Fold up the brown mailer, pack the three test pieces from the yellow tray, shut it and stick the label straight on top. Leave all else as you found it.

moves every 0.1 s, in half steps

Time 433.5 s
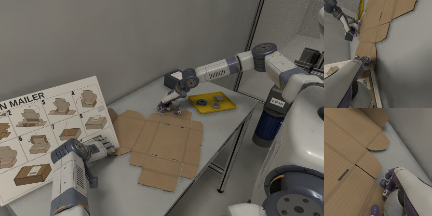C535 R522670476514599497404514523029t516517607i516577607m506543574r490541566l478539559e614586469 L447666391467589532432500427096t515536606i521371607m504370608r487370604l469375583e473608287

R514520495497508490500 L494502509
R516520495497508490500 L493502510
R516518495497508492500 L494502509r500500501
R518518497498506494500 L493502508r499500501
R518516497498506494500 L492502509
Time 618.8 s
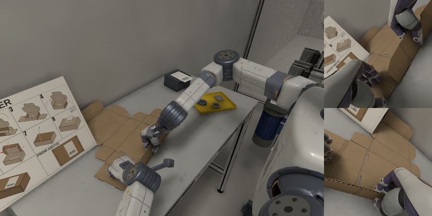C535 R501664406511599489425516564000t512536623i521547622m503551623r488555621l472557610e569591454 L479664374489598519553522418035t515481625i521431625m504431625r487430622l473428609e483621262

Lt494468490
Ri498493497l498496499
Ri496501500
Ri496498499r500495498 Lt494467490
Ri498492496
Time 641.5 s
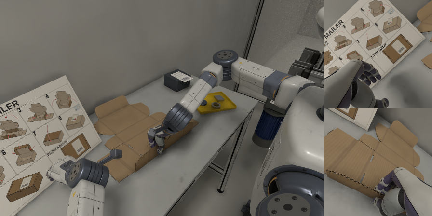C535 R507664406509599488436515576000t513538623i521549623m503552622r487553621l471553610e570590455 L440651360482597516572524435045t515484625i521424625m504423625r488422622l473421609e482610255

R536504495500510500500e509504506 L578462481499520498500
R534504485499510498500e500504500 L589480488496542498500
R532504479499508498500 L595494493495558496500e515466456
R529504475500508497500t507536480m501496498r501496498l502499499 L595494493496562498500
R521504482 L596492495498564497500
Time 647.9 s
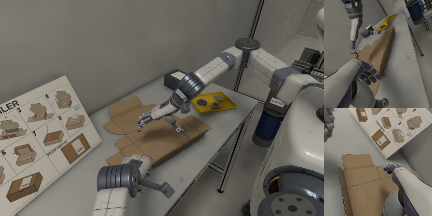C535 R508643410508600495401508506096t515464606i521630607m504630608r488631604l469625583e592580465 L494644355504598517477517404045t515484625i521424625m504423625r488422622l473421609e486600243

R479500526500438507500
R478500524499436508500
R478500524498438507500
R479502526500438507500
R478502524500436507500
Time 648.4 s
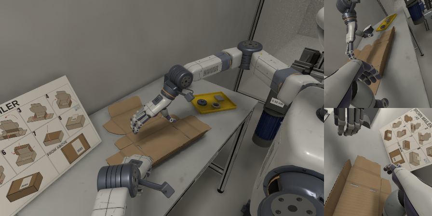C535 R503643417504600498411503454096t515464606i521630607m504630608r488631604l469625583e594584466 L494644355504598517477517404045t515484625i521424625m504423625r488422622l473421609e486600243

R478502524500434507500
R478500524500436507500
R481500522500442507500e466520488
R488500514499462506500e476514491
Re489506496
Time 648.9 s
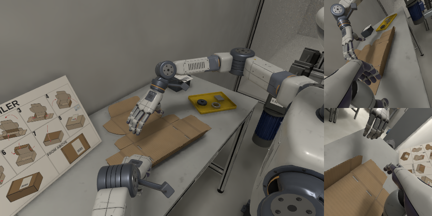C535 R498643422499600499444498417096t515464606i521630607m504630608r488631604l469625583e588590464 L494644355504598517477517404045t515484625i521424625m504423625r488422622l473421609e486600243

R500500500500498500500
hold
hold
B500500495
B500502481
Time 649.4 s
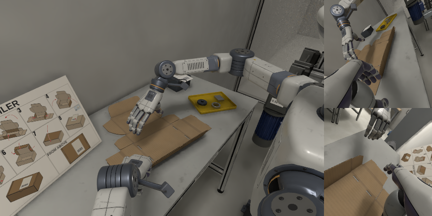C535 R498643422499600498444498417096t515464606i521630607m504630608r488631604l469625583e588590464 L494644356504598517477517404045t515484625i521424625m504423625r488422622l473421609e486599243

R501500502 B500503463
B501504448
B501505440
L500500503 B499505439
B499505445
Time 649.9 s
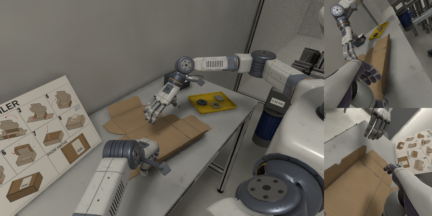C535 R516644439499600499430498429096t515464606i521630607m504630608r488631604l469625583e613590462 L500645374507599515459517410045t515484625i521424625m504423625r488422622l473421609e470599265

B500504458
B500502475
hold
hold
hold
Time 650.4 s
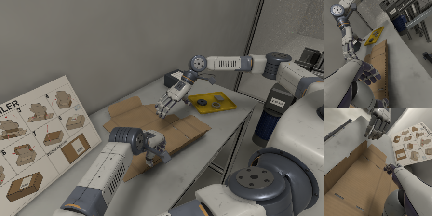C535 R526643444499600499424498435096t515464606i521630607m504630608r488631604l469625583e624590460 L504644381509599515452517414045t515484625i521424625m504423625r488422622l473421609e465599275

hold
hold
hold
Li500499500
Lt500505501i499493502m501508496r500504499
Lt500514501i497483501m501525482r501521490l501512498
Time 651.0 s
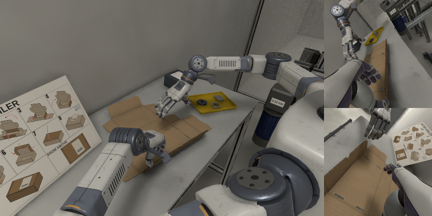C535 R525643444499600499424498435096t515464606i521630607m504630608r488631604l469625583e623590460 L504644381509598515452517414046t515485625i521421626m504425625r488423621l473421609e465599275

Lt500523500i495476499m502529466r502535470l504531487
Lt500523498i495479497m502522456r502531455l506539466
Lm502510472r502515461l504526455
Lm500502485r501503476l502509468
Lm500500495l500500487
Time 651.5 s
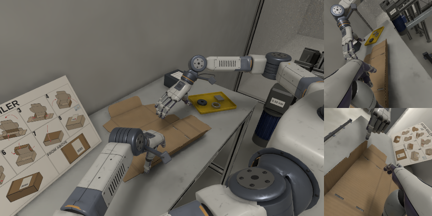C535 R525643444499600499424498435096t515464606i521630607m504630608r488631604l469625583e623590460 L504644381509598515452517414070t515511623i515396624m506457578r490460571l479462565e465599275

Lr500499496l501500498
Lr500500498l500500498
Lr500500499
Lr500500499
Ll500499499
hold
R500506500 Lt500490501i500505501l500499499
R498538501 L504498502505506496500t500484500i500512501
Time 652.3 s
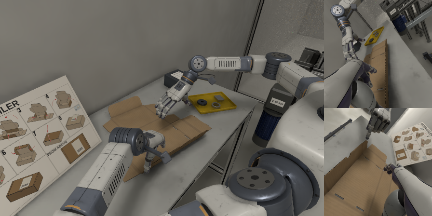C535 R525644444499600499424498435096t515464606i521630607m504630608r488631604l469625583e623590460 L504644381509598515451518414063t515506624i515401626m506456575r490460566l478461560e465599275

R500576503 L507498502510514493500t500484497i500512501
R500600503 L508498504511518492500t500487491i500507499
R498598504500498500500e490544493 L508498504513518490500t501487484i500508489
R498584504e490534493 L510498503513518490500t500493489i500510485
R498566501 L510498503513518490500t500496492i501510484
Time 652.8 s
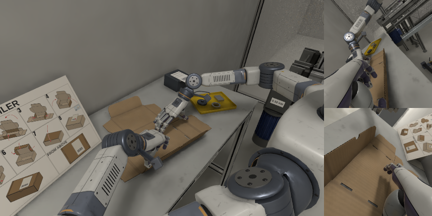C535 R525666445499600499424498435096t515464606i521630607m504630608r488631604l469625583e621600458 L506643382519595523441530425033t516486609i515419614m506456575r490460566l478461560e466601274

R500550500503500498500 L510498503512518489500t500496497i500501502m500500499
R500538500506500495500 L510500503510518490500t501487496i501509503m500500497r500500498l501500498
R500532500508500491500 L508500504511518492500t500499501i500500499m500501500r499500500l501500500
R502538499509500488500 L508500504511516492500t500494500i501510492m500500499r500500499l500500498
R502540499508500487500m499498504 L504500505507510492500t501489498i503514490m500500497r500500497l500500497
